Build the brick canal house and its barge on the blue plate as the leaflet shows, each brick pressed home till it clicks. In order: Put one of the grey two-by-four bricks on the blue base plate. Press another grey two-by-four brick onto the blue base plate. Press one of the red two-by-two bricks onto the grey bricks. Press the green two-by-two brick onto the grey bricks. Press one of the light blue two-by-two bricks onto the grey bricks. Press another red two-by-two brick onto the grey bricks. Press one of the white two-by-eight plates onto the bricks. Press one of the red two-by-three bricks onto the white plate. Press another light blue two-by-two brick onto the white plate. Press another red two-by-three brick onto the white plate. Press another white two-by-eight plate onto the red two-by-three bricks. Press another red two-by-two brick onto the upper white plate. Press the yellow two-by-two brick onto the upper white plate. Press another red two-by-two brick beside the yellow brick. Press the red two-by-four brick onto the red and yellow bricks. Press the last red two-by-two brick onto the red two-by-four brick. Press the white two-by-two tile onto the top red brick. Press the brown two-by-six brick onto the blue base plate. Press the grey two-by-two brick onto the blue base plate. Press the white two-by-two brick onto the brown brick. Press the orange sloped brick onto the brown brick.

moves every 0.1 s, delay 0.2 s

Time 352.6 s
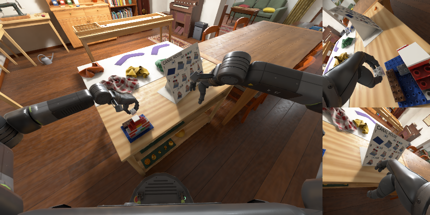C551 R545589348500600500481500598076t515502625i524593626m506592625r490540566l478539560e621547289 L460625348500600501424500435026t515474624i524434625m506434625r490459558l478459552e382566283 E499548

L500511495499502500500
L500507500r500498499
L500504499
L500501499
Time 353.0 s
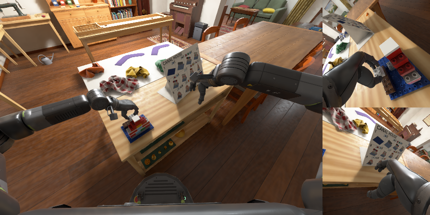C551 R545589348500600500481500598076t515502625i524593626m506592625r490540566l478539560e621547289 L460629344500600500421500439026t515474624i524434625m506434625r490459556l478458551e381568281 E499548

hold
hold
hold
hold
